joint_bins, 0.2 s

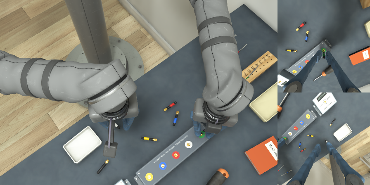R joints 71 20 -60 76 118 -137 119, 620 -129 156, 0 0 -100, -34 -94 0, 22. L joints 76 -2 -62 26 89 -101 -163, 733 82 70, 9 -2 -100, 64 77 4, 14. Camera 801 -167 821, -33 18 -93, 48 88 0

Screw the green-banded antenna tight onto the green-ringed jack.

128 128 128 128 128 128 128 45 127 128 131 129 126 127 196 30
